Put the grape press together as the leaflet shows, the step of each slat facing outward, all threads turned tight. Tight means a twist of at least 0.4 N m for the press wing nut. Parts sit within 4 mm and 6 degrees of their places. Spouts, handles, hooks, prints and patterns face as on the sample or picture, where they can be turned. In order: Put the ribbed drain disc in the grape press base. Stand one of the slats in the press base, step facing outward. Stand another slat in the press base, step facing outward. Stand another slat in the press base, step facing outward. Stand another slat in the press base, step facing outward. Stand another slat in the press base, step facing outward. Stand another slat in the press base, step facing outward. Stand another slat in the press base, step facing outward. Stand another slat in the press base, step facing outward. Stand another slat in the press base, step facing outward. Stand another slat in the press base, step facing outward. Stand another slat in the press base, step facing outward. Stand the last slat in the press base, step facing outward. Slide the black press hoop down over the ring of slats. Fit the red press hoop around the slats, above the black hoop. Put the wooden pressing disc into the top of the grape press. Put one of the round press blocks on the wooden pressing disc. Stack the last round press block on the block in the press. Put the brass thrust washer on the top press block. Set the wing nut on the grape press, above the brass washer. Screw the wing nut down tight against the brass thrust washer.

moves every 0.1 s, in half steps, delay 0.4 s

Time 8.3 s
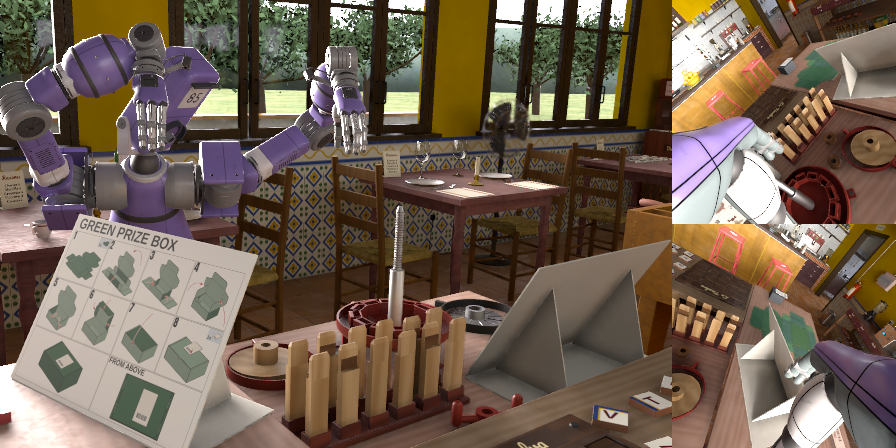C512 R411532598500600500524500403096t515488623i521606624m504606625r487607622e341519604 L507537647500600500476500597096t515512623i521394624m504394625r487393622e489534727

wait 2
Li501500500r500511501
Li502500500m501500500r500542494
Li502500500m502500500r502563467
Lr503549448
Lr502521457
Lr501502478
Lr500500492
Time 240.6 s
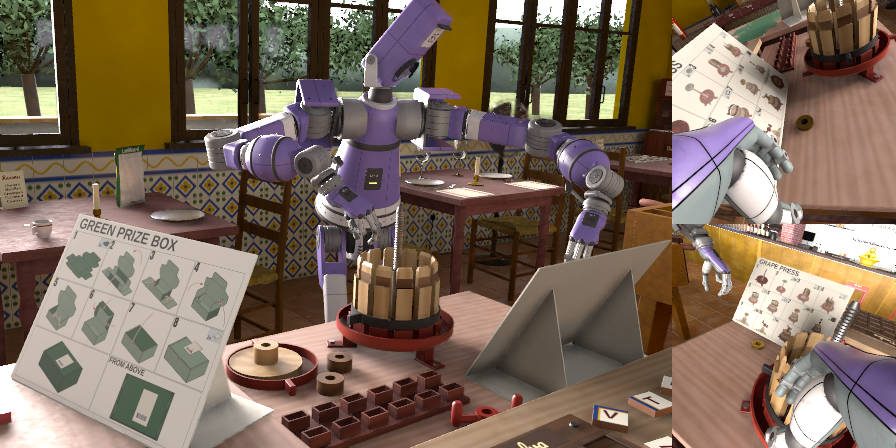C512 R522592653523594525573500432034t515522624i523571625m507571625r490541566e430547698 L653608658494598519550487586035t514478624i523429626m506429625r490460566e652537736

B503496495
B507491489
B512487482
B515483477
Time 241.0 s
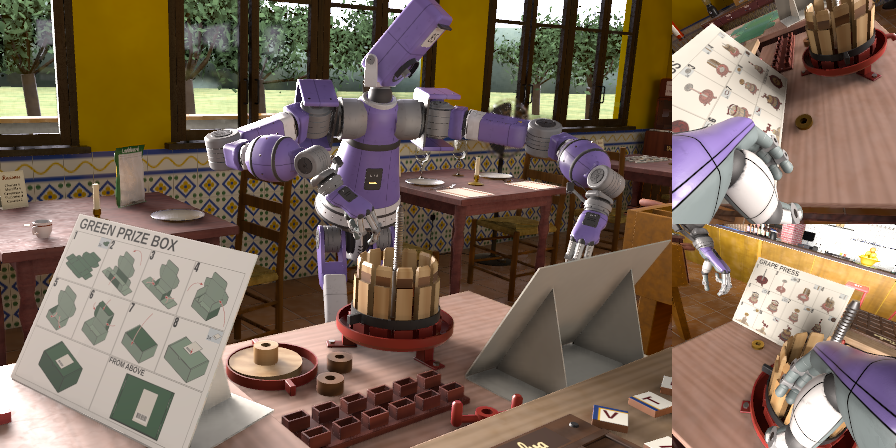C512 R521592653523594525573500432034t515522624i523571625m507571625r490541566e430547698 L653608658494598519550486585035t514478624i523429626m506429625r490460566e652537736

B518479472
B521474467
B524471463
B526468458
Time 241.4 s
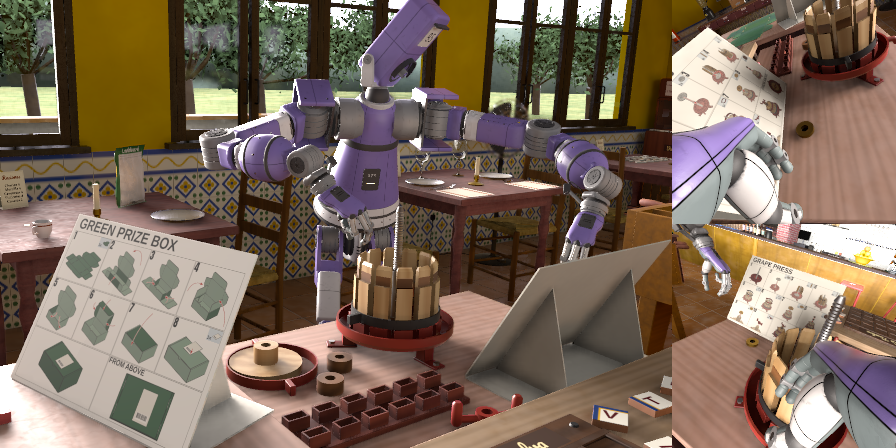C512 R515592650524594524571500430034t515522624i523571625m507571625r490541566e425547698 L647608651495598519553487584035t514478624i523429626m506429625r490460566e648537728

B528466454
B530464452
B531462450
B531461450
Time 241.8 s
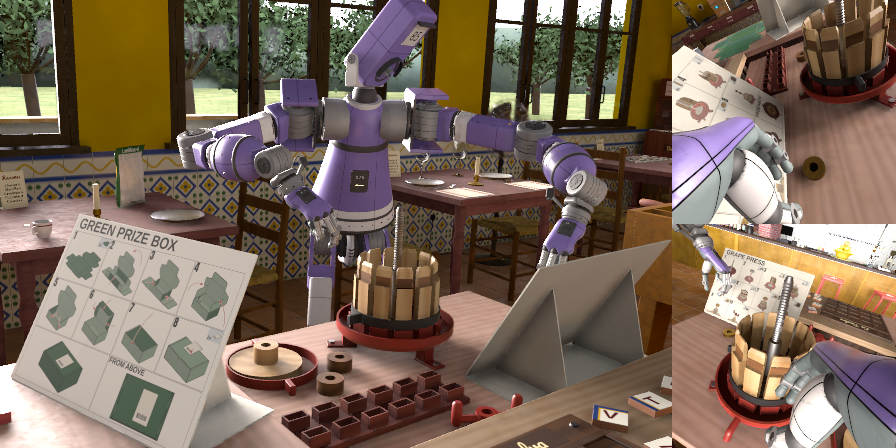C512 R495592641526594522564500423034t515522624i523571625m507571625r490541566e410547698 L626608630497598519561487578035t514478624i523429626m506429625r490460566e634537707

B531461450
B532460448
B531462450
B531463451
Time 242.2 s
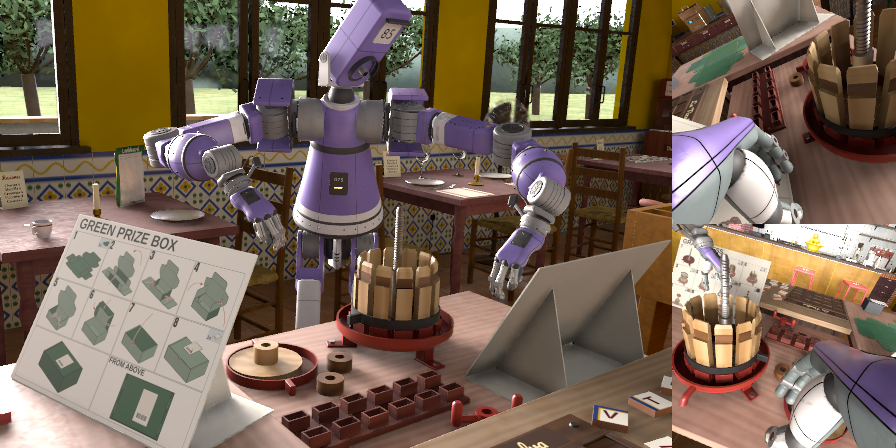C512 R463592632529594518552500415034t515522624i523571625m507571625r490541566e387547700 L591608601500598520571486569035t514478624i523429626m506429625r490460566e610537677

B529465454
B527467457
B525470460
B522472464
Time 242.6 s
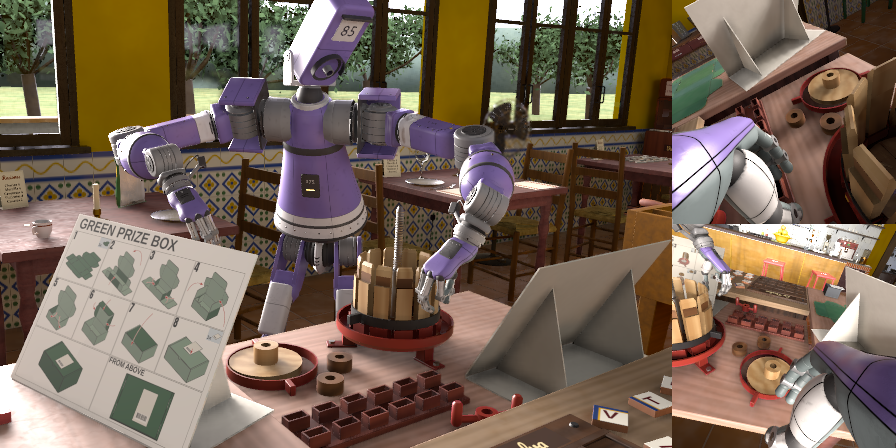C512 R428592627532594513538500408034t515522624i523571625m507571625r490541566e363547707 L550608578503598520581486557035t514478624i523429626m506429625r490460566e580537649

B520476469
B517481474
B513485478
B509489485
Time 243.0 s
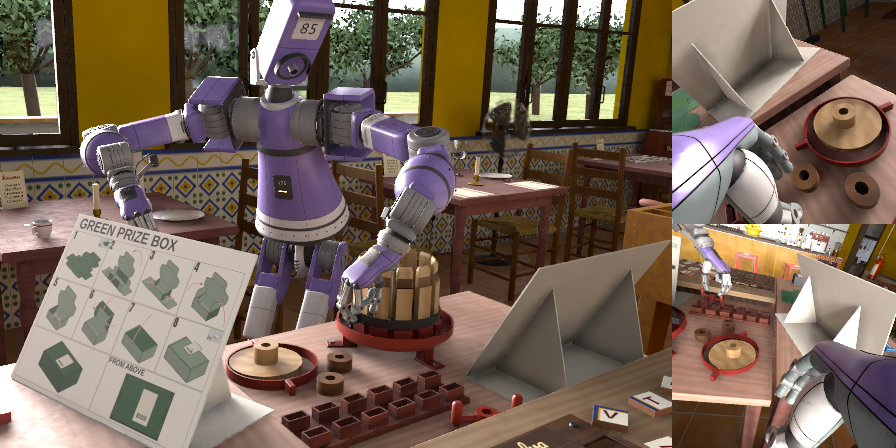C512 R397592628533594509526500403034t515522624i523571625m507571625r490541566e344547715 L512608562506598519588486545035t514478624i523429626m506429625r490460566e551537629

B506493491
hold
hold
hold
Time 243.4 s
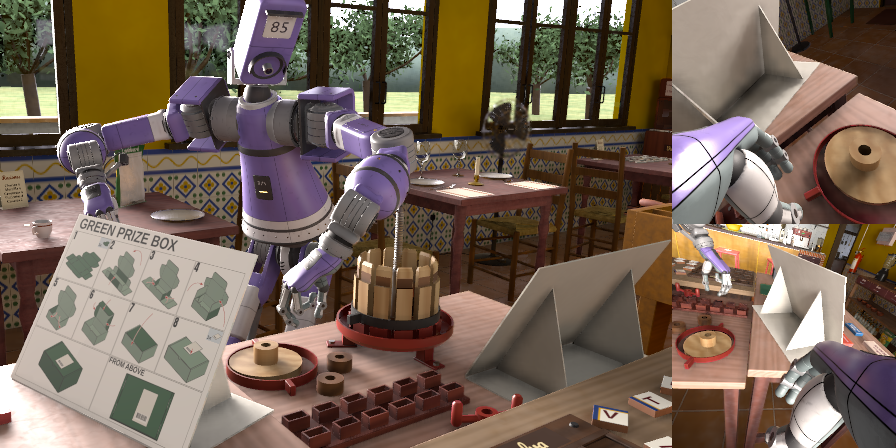C512 R378592630534594506518500402034t515522624i523571625m507571625r490541566e333547722 L487608556507598519591486538035t514478624i523429626m506429625r490460566e532537619

hold
hold
hold
hold
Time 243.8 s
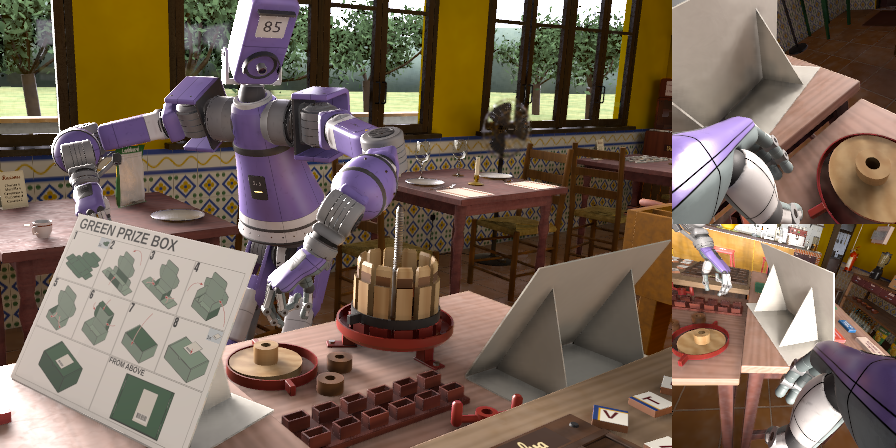C512 R375592631534594506516500401034t515522624i523571625m507571625r490541566e331547723 L482608555507598518592486537035t514478624i523429626m506429625r490460566e528537617

R502500500 L500502500
R514506496500506500500 L500512500
R529514494502512500500 L500528500
R553526488504522499500 L500554502
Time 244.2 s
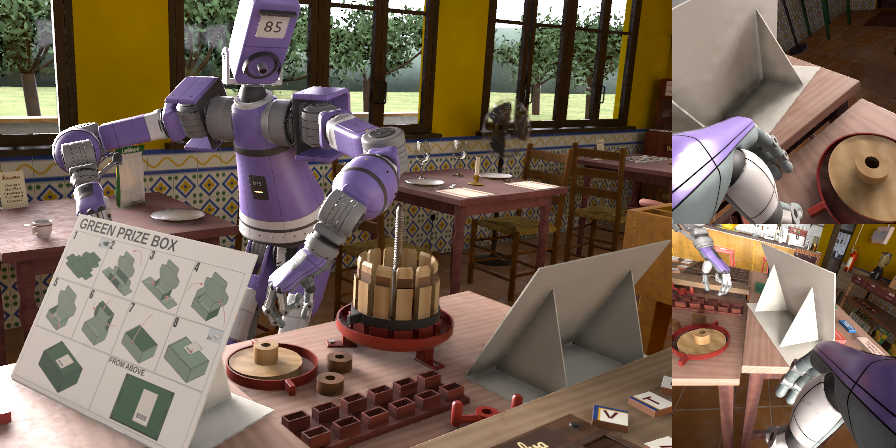C512 R375592631534594506516500401034t515522624i523571625m507571625r490541566e331547723 L482608555507598518592486537035t514478624i523429626m506429625r490460566e529537617

R572536481504532499500 L500574502
R588542479504538499500 L498584502
R592542479504540499500 L498580502
R592542477504542499500 L500562502
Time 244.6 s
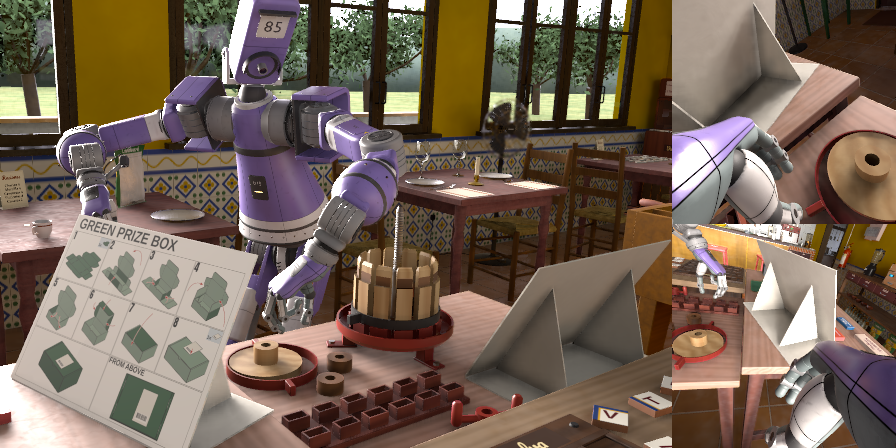C512 R379594630534594504510501400034t515522624i523571625m507571625r490541566e331548722 L482612555507598518592487537035t514478624i523429626m506429625r490460566e528538617

R592542477502542500500 L500538500
R590540477502540500500 L500516500
R592542477504540497500e585566429
R592544477504542499500e595560432
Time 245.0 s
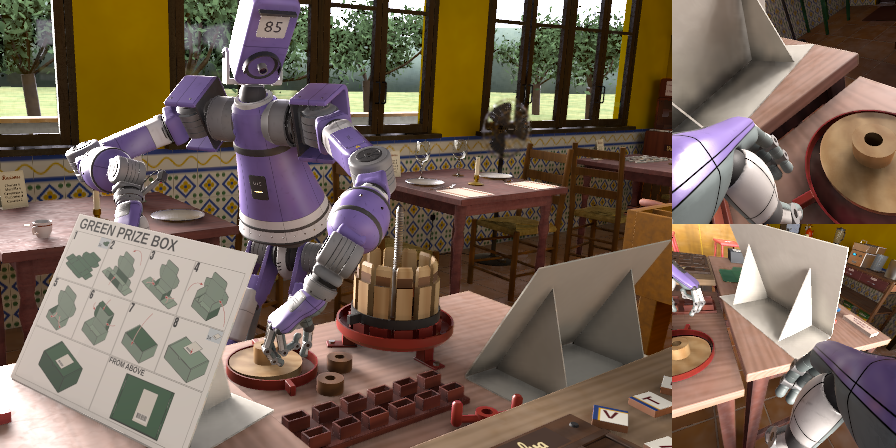C512 R398604625535594498482505402034t515522624i523571625m507571625r490541566e336559711 L482629555507598519592486537035t514478624i523429626m506429625r490460566e522548616

R592544479504540499500e604556438
R594544478504540499500e613548445
R590542479504540499500e616540453
R590542479504540499500e622530460
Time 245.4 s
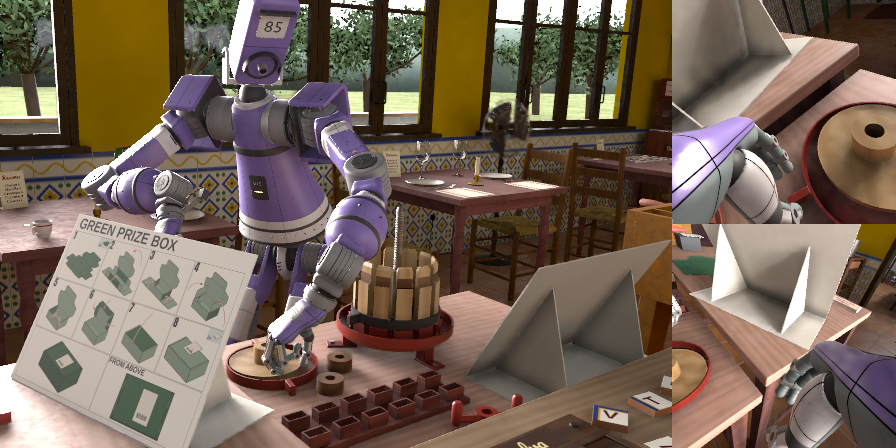C512 R418612620534593490453508412034t515522624i523571625m507571625r490541566e352574696 L482633555507598518592486537035t514478624i523429626m506429625r490460566e520551616

R592544479504540499500e624520464
R590540479504538499500e613496457 L500500500
R584538482504534499500e600476453
R564526485502526500500e577468461
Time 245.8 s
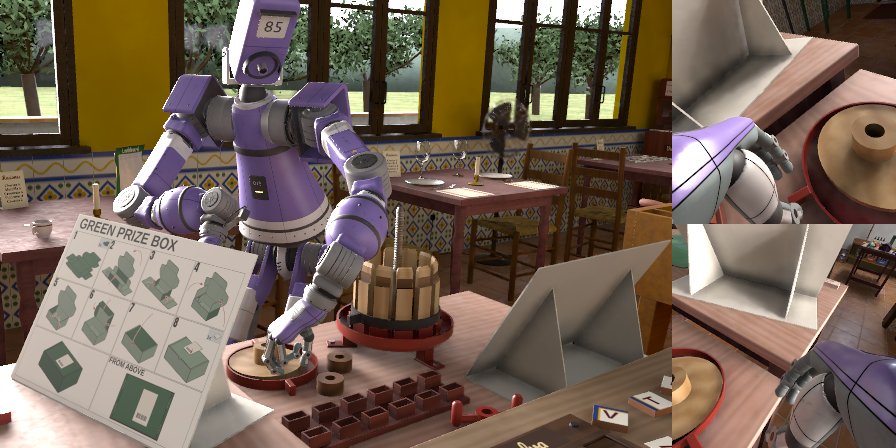C512 R438622614531594483429511431034t515522624i523571625m507571625r490541566e376585684 L482633555507598518592486537035t514478624i523429626m506429625r490460566e520551616

R537516489500516500500e545476475
R518508495500508500500e522486487
hold
R500500500
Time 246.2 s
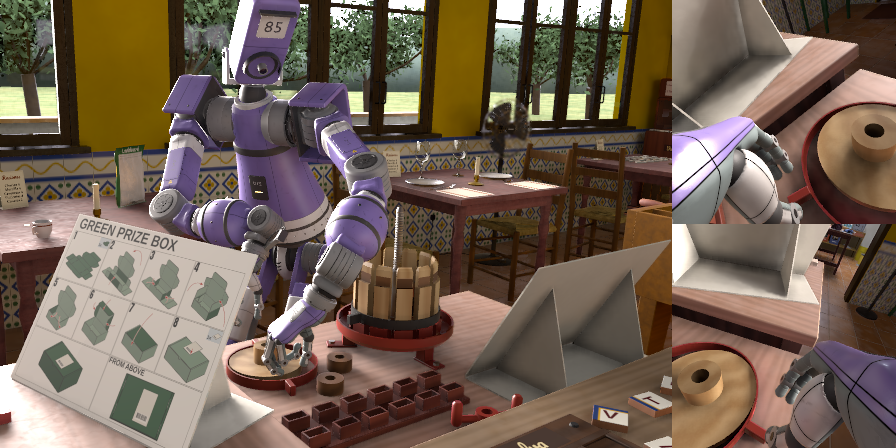C512 R457631610526594478413513453034t515522624i523571625m507571625r490541566e401585674 L482633555507598518592486537035t514478624i523429626m506429625r490460566e520551616

hold
R500502500t500502500i500498500m500497500 L500502500t501497500i500503500m500502500
R500508500t500508500i500493500m500492500 L500508500t501492500i500509500m500508500
R498518500t500503500i501497500m500498500 L498516500t500497500i500503500m500503500
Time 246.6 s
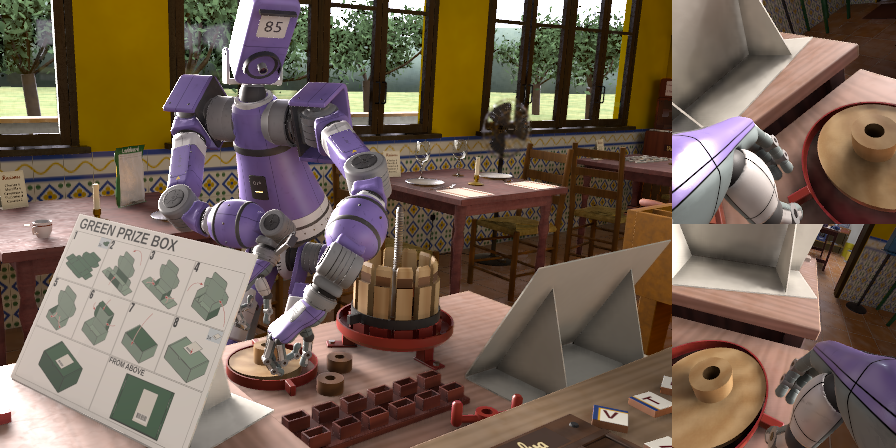C512 R460632609524594477410513457034t515522624i523571625m507571625r490541566e407581671 L482633555507598518592486537035t514478624i523429626m506429625r490460566e520551616

R500526500500502500500t501511497i500495499m499495498r500500499 L498526500t501489497i500506498m500505498r500500499
R500532500t500501500i500499500m500498500r500499500 L500532500t500499500i500503500m500502500r500499500
R500534500t500502501i500497501m500496501 L500534500t500499501i500504501m500503501r500500501
R500532500i500497500m500497501r500500501 L500532500t499501501m500503501r500500501
R500526500t500503500i500496500m500497500 L500526500500502498500t500497500m500504500
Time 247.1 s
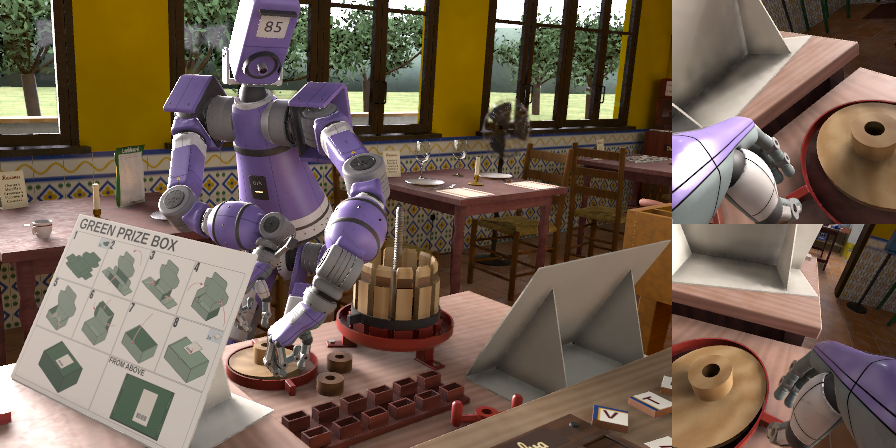C512 R460634609524594477410513457024t515527624i524566625m507566625r490541566e408582671 L482634555507598518592486537024t515473624i523435626m506434625r490460566e518552616

R500520500t501514496i499492498m500493497r500501499 L500520500t501491498i500506498m500504498r500500499
Rt499502500i500499500m500499500r500500499 Lt502477492i498512495m499510495r500500497
Rt500508498i500497499m500496499r500500499 Lt500501501i500501500m500499501r500500499
R500502500t501515494i499493497m499493497r500500497 L500500498t500496499i499504499m500501500r500500499
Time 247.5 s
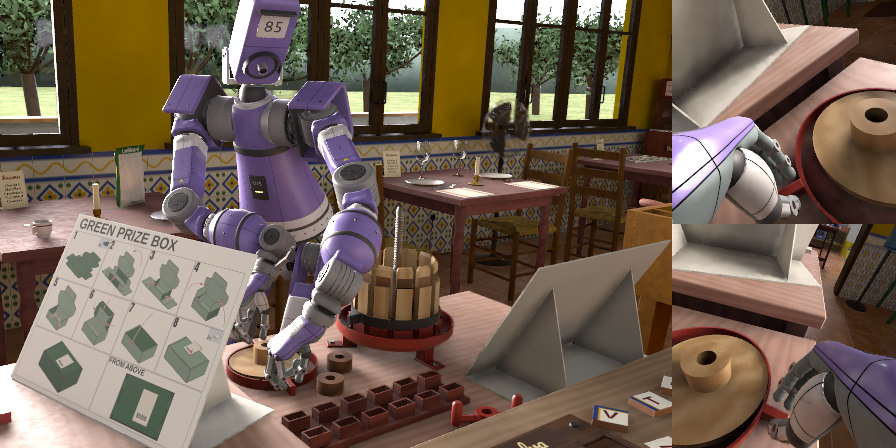C512 R460641609524594477410513458017t515531625i524563625m506563625r490540566e410584673 L482641556507598519592486537018t515470624i523439626m506437625r490460567e513557616

Ri499493498 Lt501488496i499509497m500505498r500500497
Rt501512496m500494498r500500497 Lt501486495m500506497
Rt501511497i499495499r500500497 Lt499494500i497509497m498510496
Lt502482496i497516493m499515491
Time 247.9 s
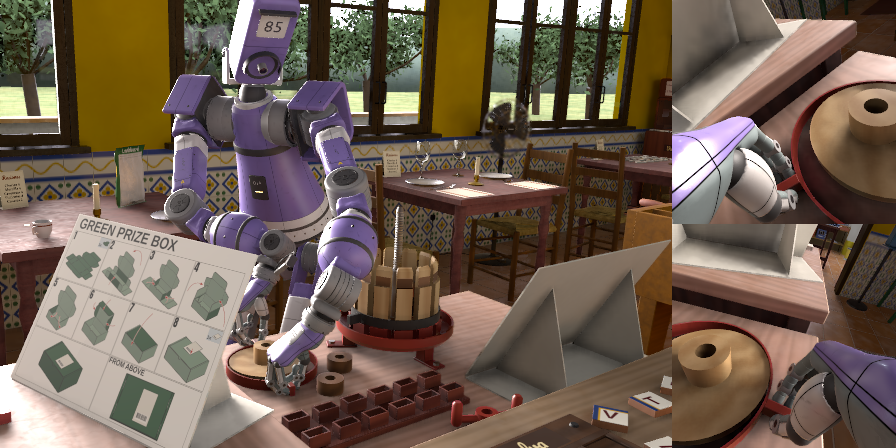C512 R460643609524594477410513458009t516535624i523560625m506560625r490540565e410584673 L482644556508598518592486536008t515465623i523441625m506441624r490460565e509560616

Rt500508498i499497499m499496499r500500497 Lt502481495
Rt500505498i500498499m499497499 Lt503479494i498513494m500511493
Rt500503499i500499500m500498499r500501497 Lt502479493
Rt500502499i501500500m500499499r500501499
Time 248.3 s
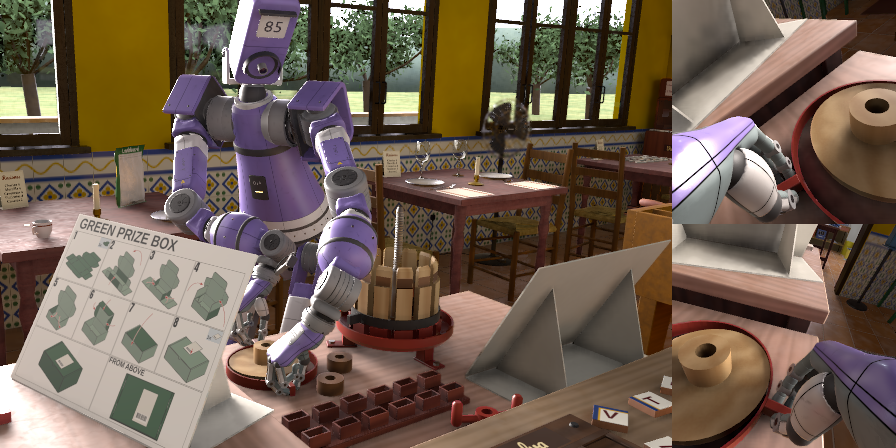C512 R460644608524594477410513458007t516536623i523559625m507559624r490541561e411584673 L482644555508598518592486536008t515465624i523443625m505443623r490460562e509560616

Rt500501500m500499500r500501500
Rm500499500r500500502
Rt499502500i499499500r500500502
Ri499500500r500500502
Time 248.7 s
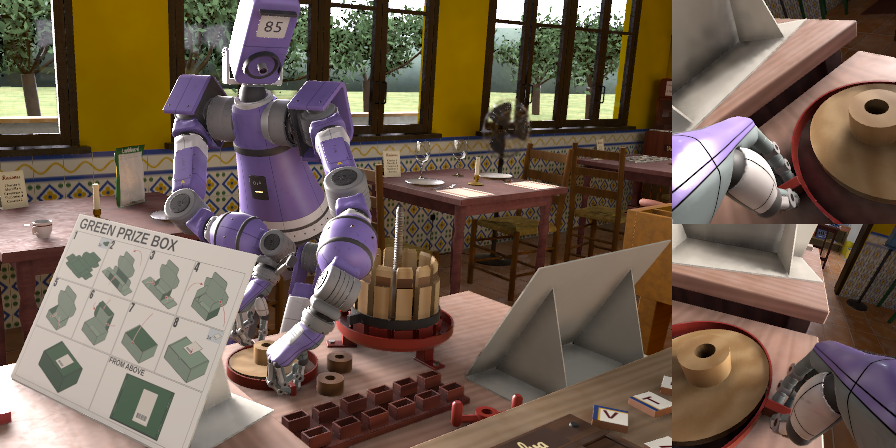C512 R460644608524594477410513458009t516535624i524559625m506559625r490541558e411584673 L482644556508598519592486536006t515466625i521444624m505445622r490460562e509560616

Rt499501500
Rm500499500r500500502
Rt499500500r500499502
Rt500509499i497491498m498491497
Rt503521494i497484493m498484491
Ri497484493m499486492
Ri498484492
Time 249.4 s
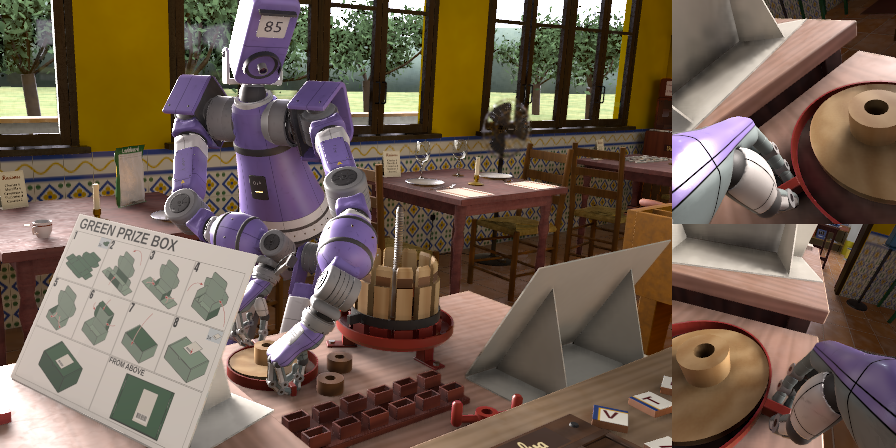C512 R460644608524594477410513458010t516535624i523560625m507559625r490541561e411584673 L482644556508598519592486536006t515466625i520444624m505445622r490460562e509560616

Rt503521493i499484492m501490494
hold
hold
hold
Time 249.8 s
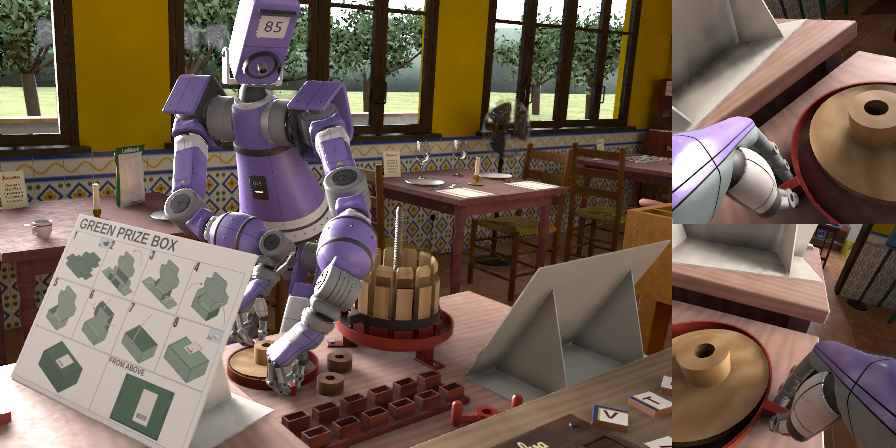C512 R460644608524594477410513458006t515535625i520555624m504556624r490541562e411584673 L482644556508598519592486536006t515466625i520444624m505445622r490460562e509560616

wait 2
R500484500 L502484498
R500464500e488490488 L502466498e542466496
R500446500500500500500e484484484 L502446498e552452497
R498436502e484484486 L502436500e553450500
R490430501500498500500e478482485 L498428500498496502500e549448503
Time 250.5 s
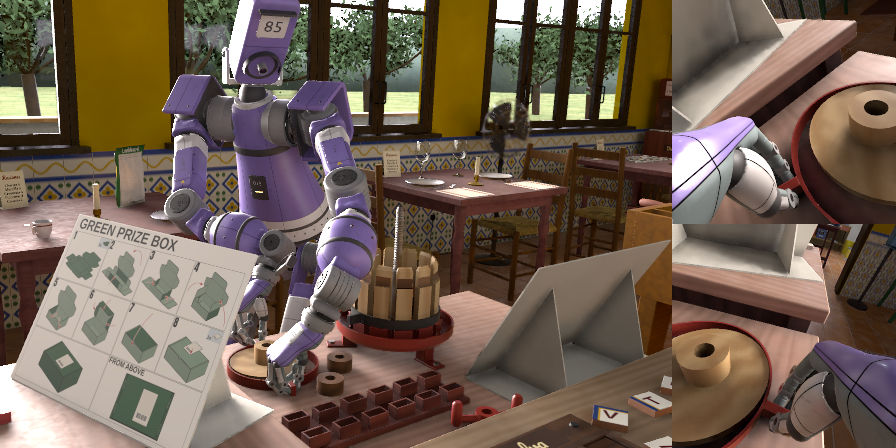C512 R460643609524594477410513458006t515534625i521555624m505556623r490541562e410584674 L482644556508598519592485536006t515466625i520444624m505445623r490460562e509560616

R480430499500494500500e463474479 L492426503500492502500
R455426494500486500500e429460472 L483422507500486500500
R430422494502478500500e399444470 L471420512500478500500
R416416492502476500500e388440480 L464414515500474500500
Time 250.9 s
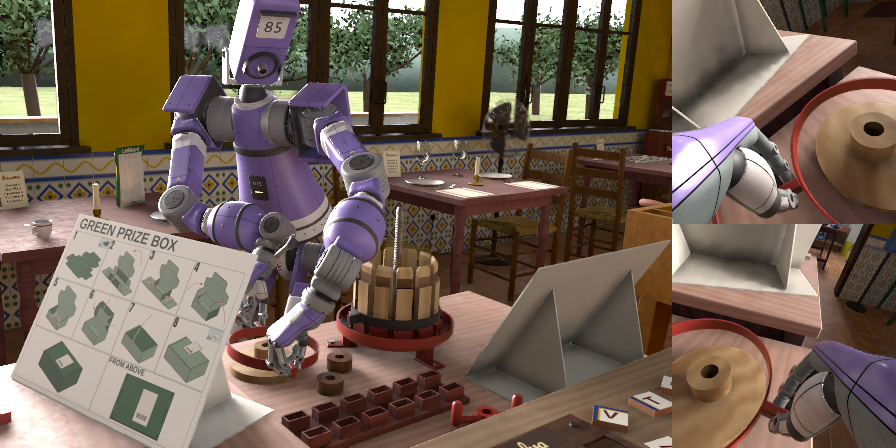C512 R460631608525594477410513458006t515534626i521555623m505555623r490541562e408582671 L482632556508598518592486536006t514466625i520445624m505445622r490460562e518551616

R414416490500474500500e396446497 L462414518500472500500
R418418490500474500500e404450508 L464414517500472500500
R419418487500474500500 L464414519500472500500
R417418486500474500500 L462416520500472500500
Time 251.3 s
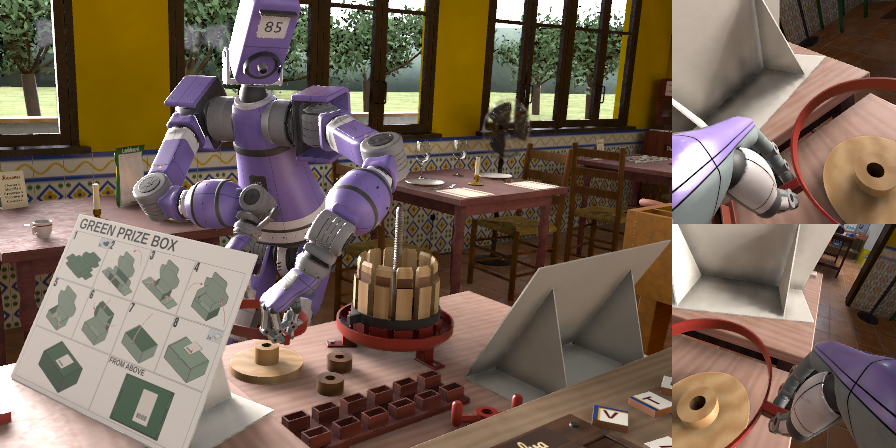C512 R449615607527594480416513447006t515534626i521554623m505555623r490541562e393574665 L477616558506598519587486547006t514466625i520445624m505445622r490460562e528540617

R417418486500474500500 L460416520500472500500
R421420485502474502500 L461418522500474500500
R421418483500474502500e437444525 L459414522500474500500
R422418481500476500500e447454526 L459416524500472500500
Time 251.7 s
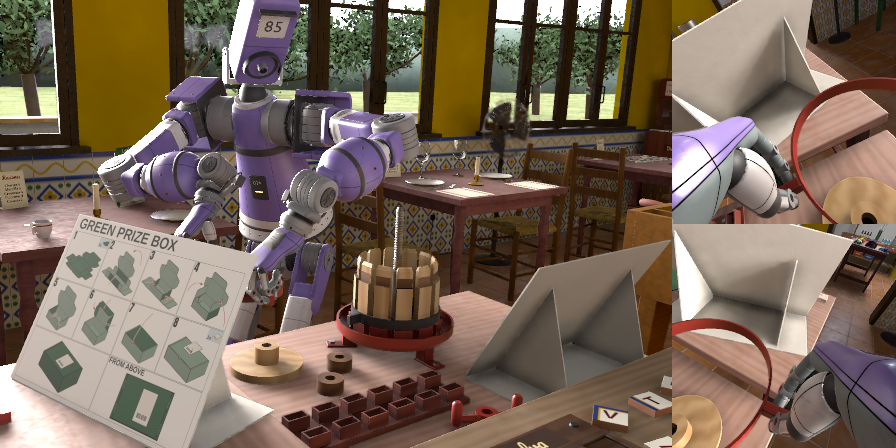C512 R431598605531594486428513432006t515534626i521554623m505555623r490541562e372563667 L469598562502598520576486563006t515466625i520445624m505445622r490460562e534529620

R422418481500476500500e457462526 L457416524500472500500
R422420479500474500500e463460524 L455418527500474500500
R420422479500474500500 L453420527500474500500
R414430476500472500500 L444430530500470500500e462454489
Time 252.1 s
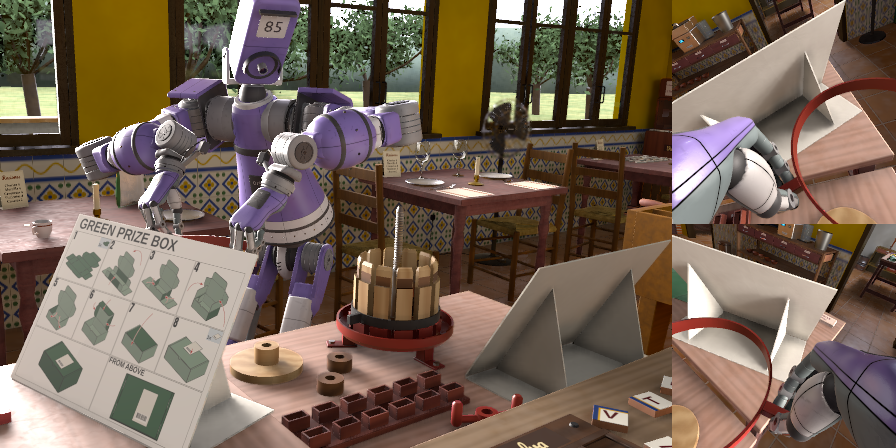C512 R414580602532594492443513419006t515534626i521555623m505555623r490541562e357552672 L459581567498598519563486577006t515466625i520445624m505445622r490460562e536521621

R407442475500472500500 L434440532500468500500e450448487
R399458472500470500500 L424456535500468500500
R403476474500470498500 L426474535500470500500
R422486479500476500500 L442486529500476500500
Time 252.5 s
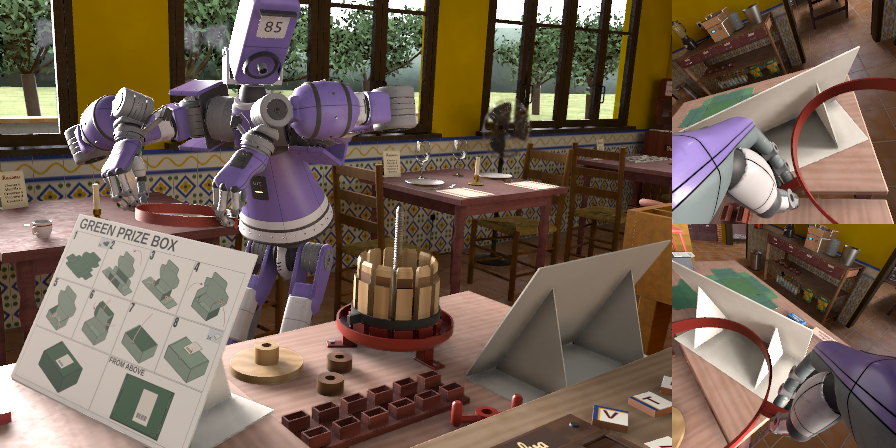C512 R398563599533594499460513409006t515534626i521554623m505555623r490541562e349543677 L449564573494598518546487588006t515466625i520445624m505445622r490460562e532513620

R447496485498486500500 L460494520500482500500
R475500494498494500500 L481498509
hold
hold
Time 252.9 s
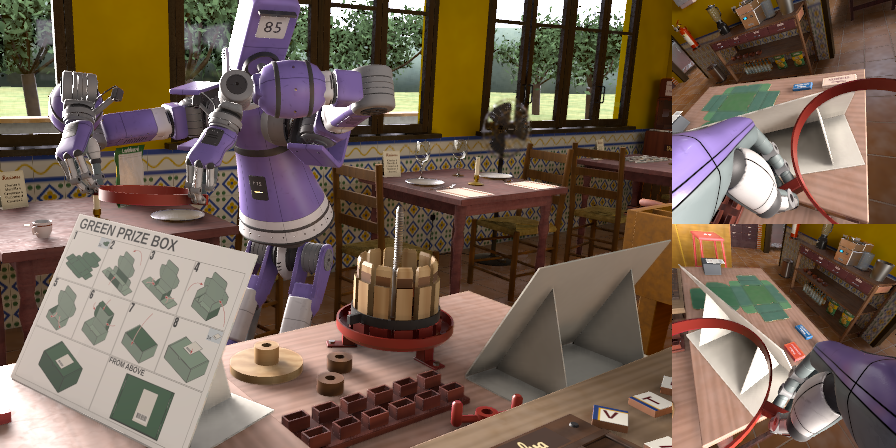C512 R378555594534594507482514403006t515534626i521554623m505555623r490541562e345537680 L433556581489598516525487596006t514466625i520445624m505445622r490460562e520504617

hold
B499501503
B497502510
B493505521
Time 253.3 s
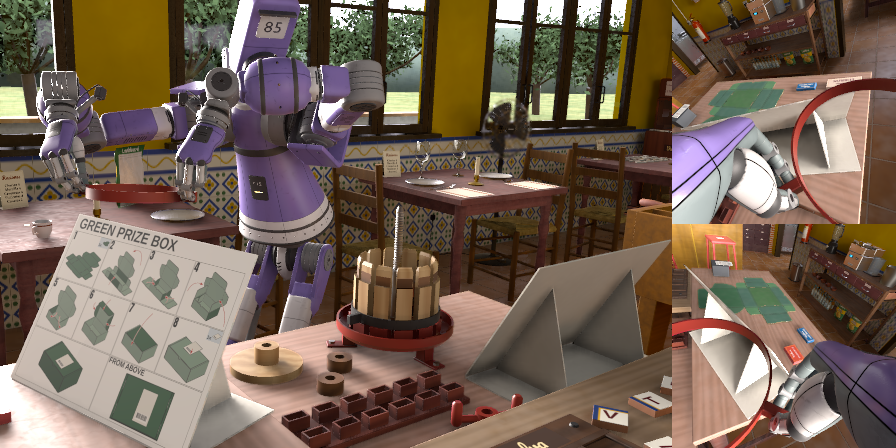C512 R373555593533594508487513402006t515534626i521554623m505555623r490541562e345537680 L429555582489598516520487597006t514466625i520445624m505445622r490460562e514502616

R502498500 B490508533
B486510545
R502498502500500502500 B483512553
R498498502 B481514561
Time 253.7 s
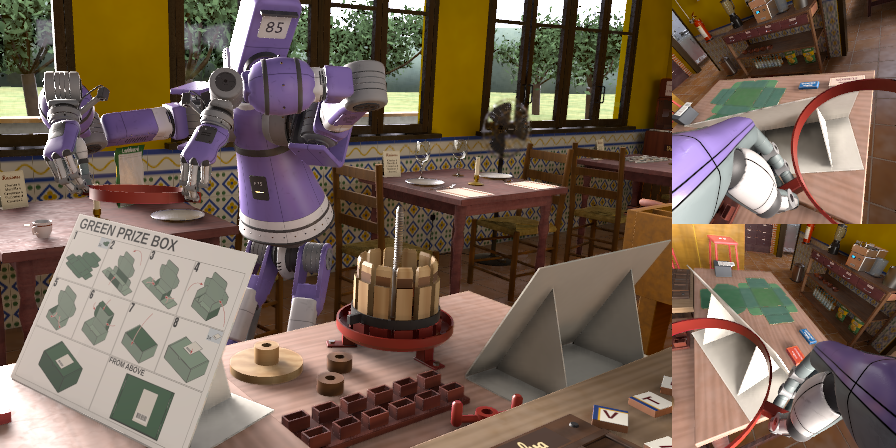C512 R376555591533594508489513401006t515534626i521554623m505555623r490541562e346537679 L433556582488598516518487597006t514466625i520445624m505445622r490460562e516502617

B479515568
R500498500 B477515574
B475516578
B475517579
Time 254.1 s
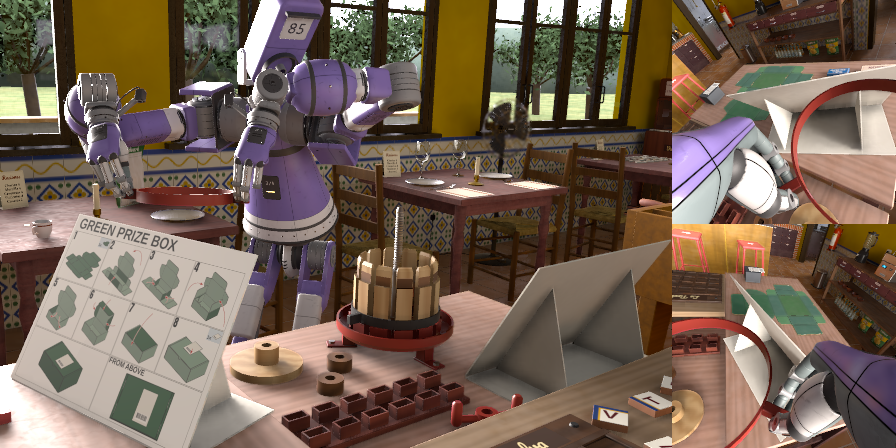C512 R402555585531594513503513401006t515534626i521554623m505555623r490541562e358537669 L459556584486598514504487599006t515466625i520445624m505445622r490460562e535502629

B476517577
B477516574
B477515572
B479514568
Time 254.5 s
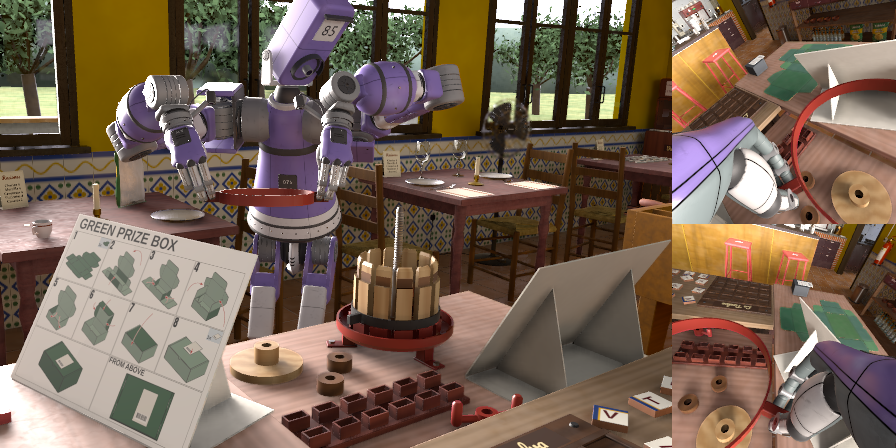C512 R445555583527594520525513404006t515534626i521554623m505555623r490541562e382537655 L501556595483598510482487597006t515466625i520445624m505445622r490460562e563502654

B481513559
B484512552
B487509542
B491507530
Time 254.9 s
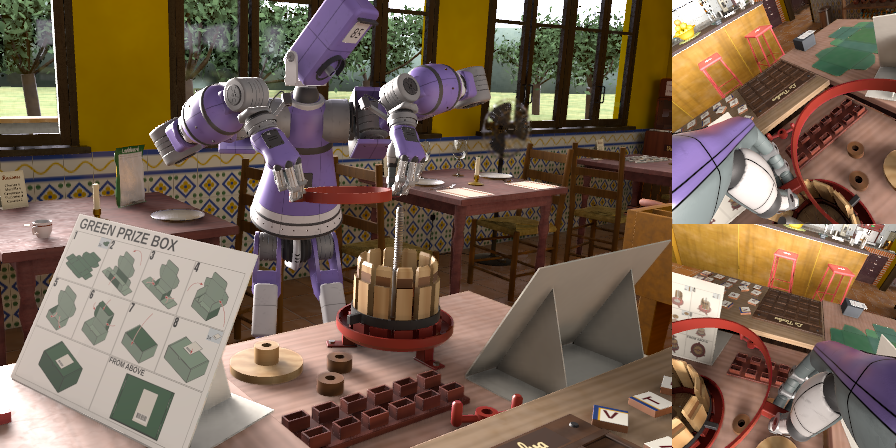C512 R486555591522594526546513412006t515534626i521554623m505555623r490541562e410537647 L538556615481598506461487591006t515466625i520445624m505445622r490460562e586502687

B494505520
B498502509
hold
hold
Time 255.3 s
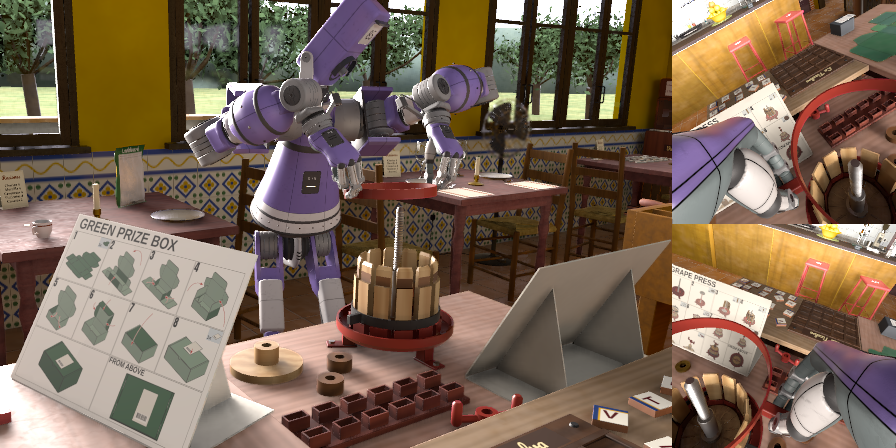C512 R512555601518594528558513420006t515534626i521554623m505555623r490541562e429537645 L559555632480598503448487584006t515466625i520445624m505445622r490460562e597502713

hold
hold
hold
hold
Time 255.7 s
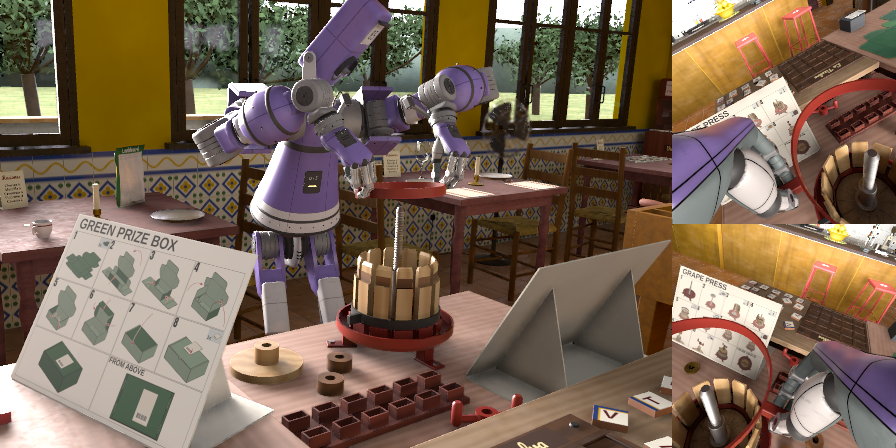C512 R516555602517594529560513421006t515534626i521554623m505555623r490541562e434537645 L563556635481598503446487583006t515466625i520445624m505445622r490460562e599502719

hold
R500516500502500502500 L500514500502500502500
R500534498 L500532500
R499556496505500503500 L500556498505500503500
R499574494509500505500 L499574496509500505500
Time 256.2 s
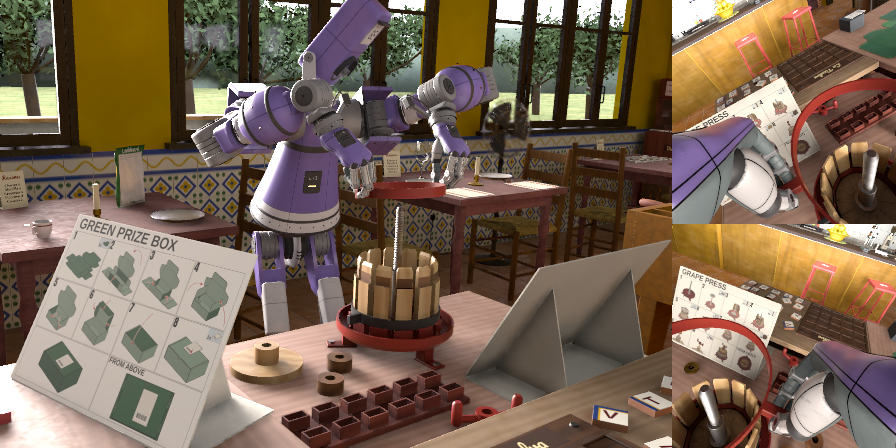C512 R516555603517594529560513421006t515534626i521554623m505555623r490541562e434537645 L563556635481598503446487583006t515466625i520445624m505445622r490460562e599502719

R499584494509500505500 L501584494509498505500e497530476
R499584496507500503500 L501584496508498503500e497528478
R500576498505500503500e501522504 L500576498505500503500e497530482
R500566498e501524506 L500566500502500502500
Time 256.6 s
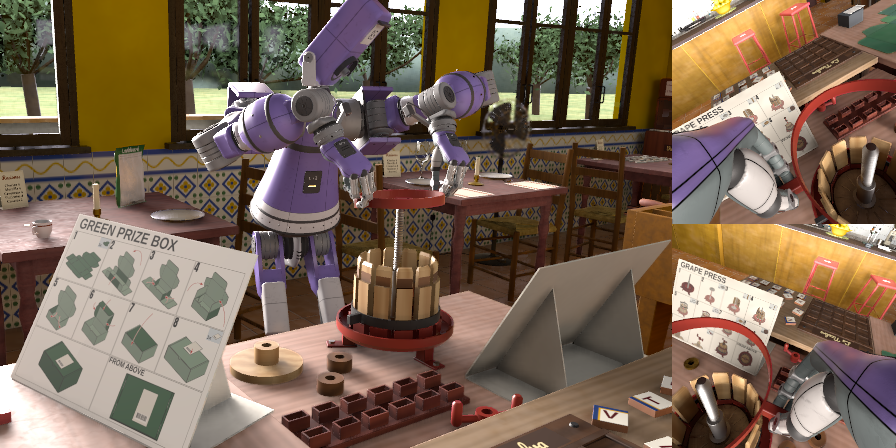C512 R515562602516594531560515422006t515534626i521554623m505555623r490541562e434540645 L562562635479598505446484583006t514466625i520445624m505445622r490460562e599505718

R500548498 L500550500
R498540500 L500538502
R498516498 L500518500
hold
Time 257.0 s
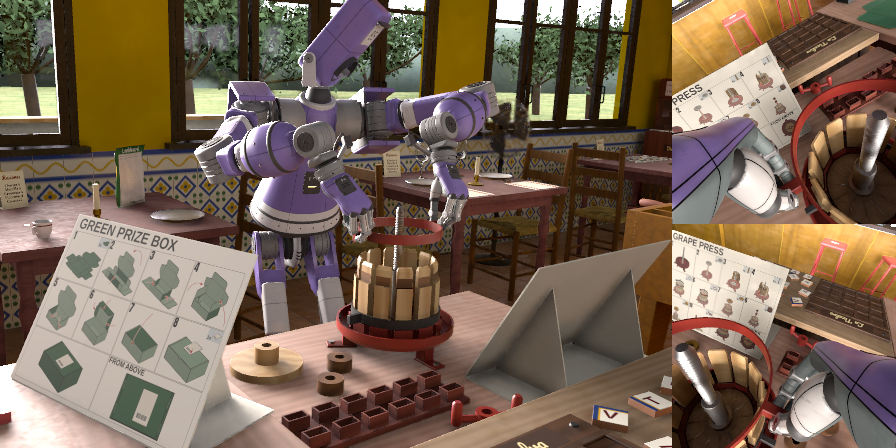C512 R515580602513592536560522423006t515534626i521554623m505555623r490541562e435547646 L562580634476597511446478581006t514466625i520445624m505445622r490460562e599512713

R500498500
hold
hold
R498504500 L500504500
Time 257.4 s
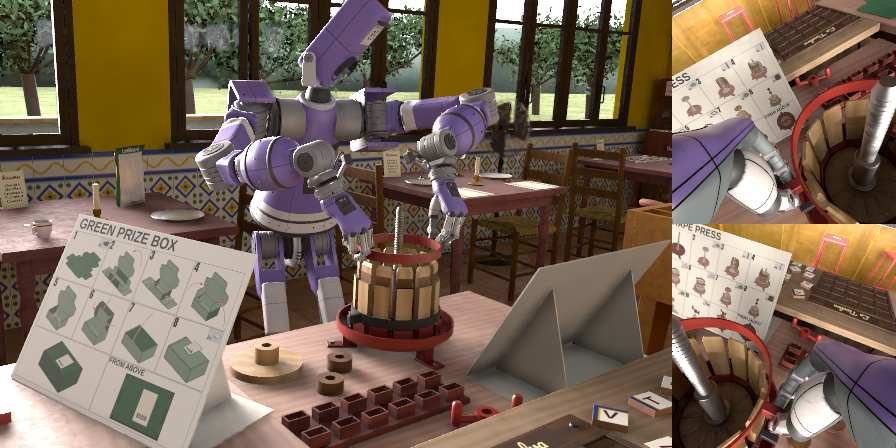C512 R515589601513592536560522423006t515534626i521554623m505555623r490541562e435551647 L562588634476596511446478581006t514466625i520445624m505445622r490460562e599516712

R498510500502502500500 L502508500
R500512500 L502512500502500500500
R500514500 L502514500
R500514500 L500516502
R500514500 L500514502
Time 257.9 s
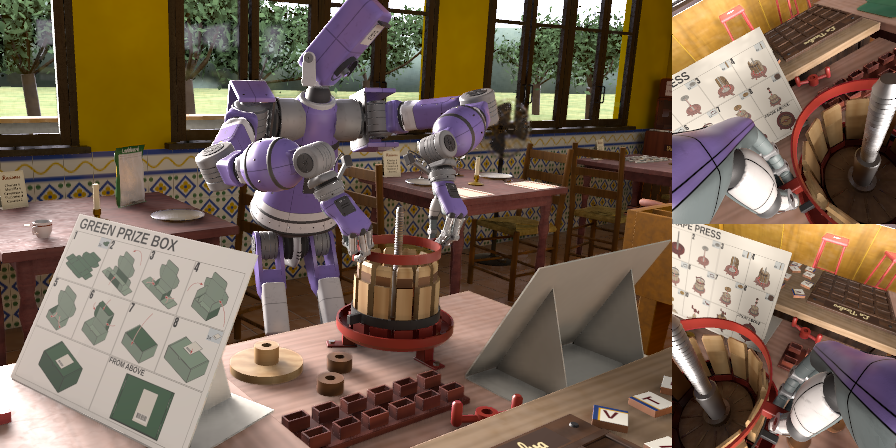C512 R515589601513592536560522423006t515534626i521554623m505555623r490541562e435551647 L562589634476596511446478581006t514466625i520445624m505445622r490460562e599516712

R500512500 L500512500
R498512500 L500510500
L500506500
hold
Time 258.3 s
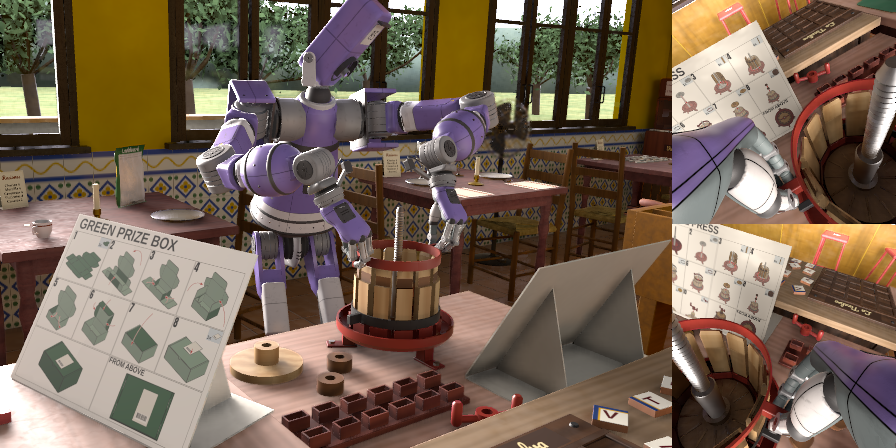C512 R515593602513592537559523423006t515534626i521554623m505555623r490541562e435553648 L562593634476596512446477581006t514466625i520445624m505445622r490460562e599518711

hold
R500510500 L500512502
R500524498 L500524502
R500528500 L502528500500500500500
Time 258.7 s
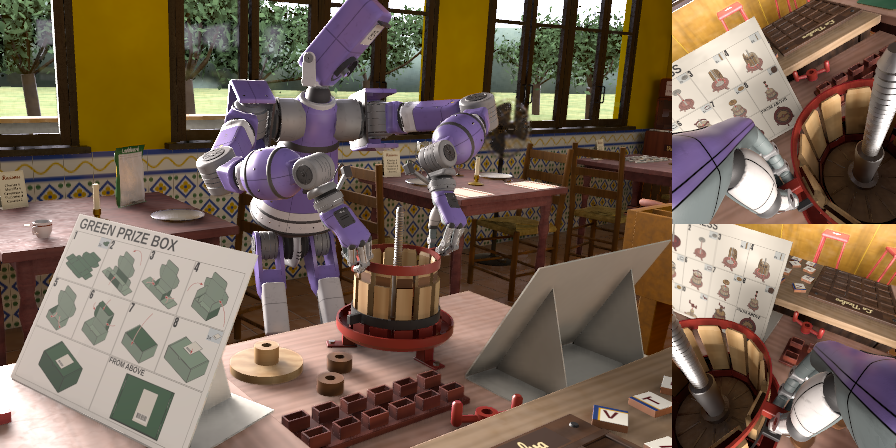C512 R515595602513592537559523423006t515534626i521554623m505555623r490541562e435554648 L562595634476596512446477581006t514466625i520445624m505445622r490460562e599519710

R500522500 L502522500
R500520500 L500520502e497504496
R498516500 L500516502
R498508498 L500508500
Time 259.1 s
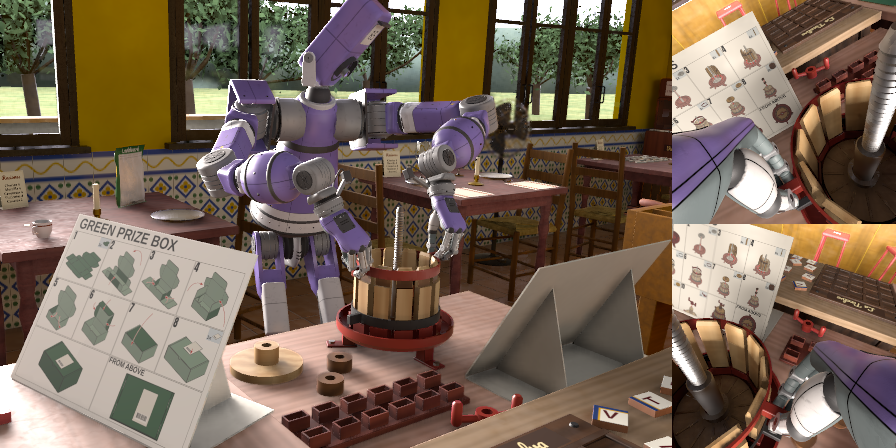C512 R515598601513592537559523423006t515534626i521554623m505555623r490541562e436555648 L562598634476596512446477581006t514466625i520445624m505445622r490460562e598521710

hold
hold
Rt502517495i499489495m500493496 Lt502484495i500509496m500508495
Rt501506499i500496499m500498499 L502500502t501494499i500503499m500503499
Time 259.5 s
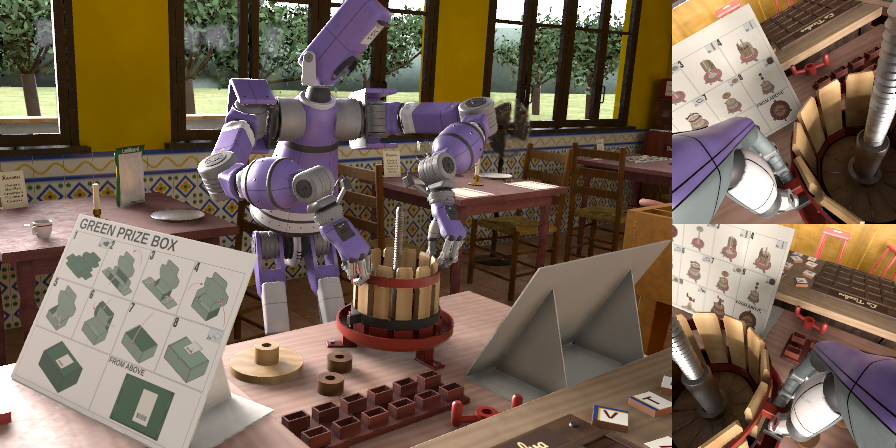C512 R515602602513592537559522423006t515534626i521554623m505555623r490541562e436557649 L562602634476596511447477581006t514466625i520445624m505445622r490460562e598522709

R498500498t500499500i500501500m500501500 Lt500501500i500499500m500499500
Rt500499500i500501500 L504498501t500501500m500499500
R498498498t500499500i500502500m500502500 Lt500501500i499498500m500498500
R495496497t500498499i500502500m500502500 L504496501t499502500i499498500m500498500
R491486493t500494499i500506501m500506501r500500501 L509484507t499506499i500494500m500494500r500500501
R482478488t500490499i501514502m501513502r500500502 L522474513t500509499i502489501m501489502r500500502
R460476477497506496500t500487499i502520502m501518502r500500503 L550474521496504501500t500506499i503491501r500500503
